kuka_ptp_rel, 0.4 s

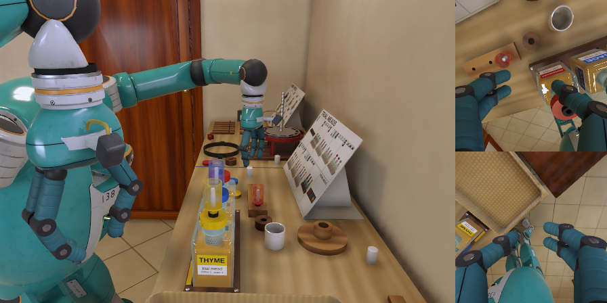R joints 73 121 -38 116 122 -100 155, 303 -430 337, 1 -1 -100, -64 -77 0, 32, tips 0 -25 145, 12 24 146, -12 24 146. L joints 104 55 -72 94 -80 93 -52, 500 132 221, 0 0 -100, -40 -91 0, 54, tips 0 36 145, 12 -35 146, -12 -35 146. Torso joints 460. Base. Camera 461 -728 544, -3 94 -34, 100 3 0

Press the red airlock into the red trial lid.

R: GRIP(31.8)
L: PTP_REL {A1 -6.49, A2 2.58, A3 -2.25, A4 -4.65, A5 -3.85, A6 -5.46, A7 2.30}
L: GRIP(54.0)
